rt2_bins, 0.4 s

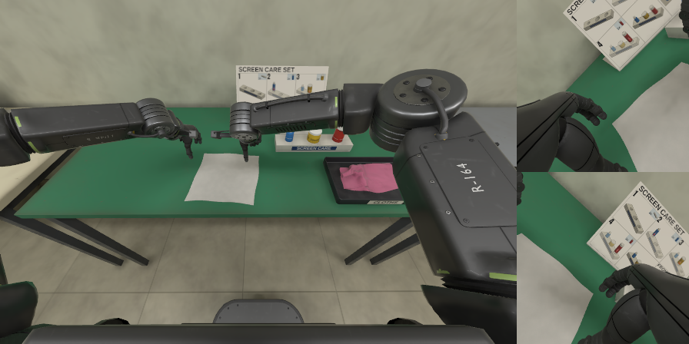R 575 37 139, 1 0 -100, 100 -8 1, 63, tips 13 1 105, 20 77 106, 5 78 105, -8 34 56, -18 33 50. L 588 223 139, 1 0 -100, -100 8 -1, 64, tips 13 -1 105, 20 -78 106, 5 -77 105, -8 -34 55, -18 -33 50. Base. Head 0 49. Camera 132 1 535, 66 0 -75, 0 -100 0

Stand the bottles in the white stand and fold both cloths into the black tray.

0 127 127 73 128 128 128 55 128 128 128 128 128 128 128 128 128 128 128 128 128 128 128 127 127 72 128 128 128 53 128 128 128 128 128 128 128 128 128 128 128 128 128 128 128 128 128 128 128 128
